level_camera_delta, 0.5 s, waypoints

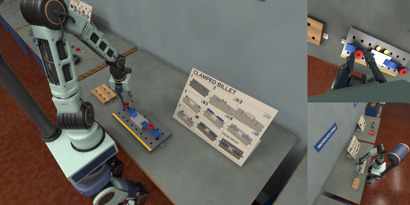R -204 763 726, 0 100 1, 99 0 -17, 32. Base. Camera 869, -5 73 69, 100 7 0

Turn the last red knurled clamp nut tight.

R500500500500487500511 B500500500
